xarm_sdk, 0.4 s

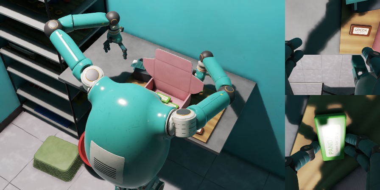R 532 -90 852, -14 12 -98, -84 -55 6, 40, tips 0 -29 145, 12 28 147, -12 28 147. L 369 339 1054, 0 -1 -100, -3 -100 1, 103, tips 0 61 146, 12 -59 147, -12 -59 147. Base. Camera -797 -548 2354, 56 35 -75, 52 -85 0
right.set_servo_cartesian([531.6, -90.0, 852.4, 176.6, 10.2, -57.5])
right.set_gripper_position(271)
right.move_thumb(0.0, -29.1, 145.5)
right.move_index(11.5, 28.2, 147.0)
right.move_middle(-11.5, 28.2, 146.8)
left.set_servo_cartesian([368.7, 339.0, 1054.2, 179.5, -0.2, -2.0])
left.set_gripper_position(691)
left.move_thumb(0.0, 60.6, 145.8)
left.move_index(11.5, -58.9, 147.0)
left.move_middle(-11.5, -59.2, 146.7)
base.move(0.0, 0.0, 0.0)

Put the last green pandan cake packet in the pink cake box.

right.set_servo_cartesian([531.9, -90.1, 898.5, 176.6, 10.2, -57.5])
right.set_gripper_position(171)
right.move_thumb(0.0, -21.7, 143.8)
right.move_index(11.5, 22.4, 146.0)
right.move_middle(-11.5, 22.6, 145.8)
left.set_gripper_position(695)
left.move_thumb(0.0, 60.8, 145.7)
left.move_index(11.5, -59.2, 146.9)
left.move_middle(-11.5, -59.4, 146.7)
base.move(-0.2, 0.1, 0.0)
